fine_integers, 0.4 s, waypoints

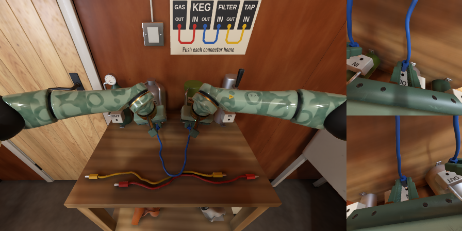R 608 -69 85, 43 16 -89, 0 98 17, 16. L 609 68 82, 42 -16 -89, -1 98 -18, 16. Base. Head 0 38. Camera 179 0 471, 79 0 -61, 0 -100 0
60756,-6948,8451,508,26826,2340,1639,60881,6798,8186,-736,27023,-2451,1642,0,0,0,2,6618

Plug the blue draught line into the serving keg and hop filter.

62355,-7083,8367,521,26861,2350,0,62455,7205,8214,-719,26935,-2459,0,0,-11,0,-1,6618
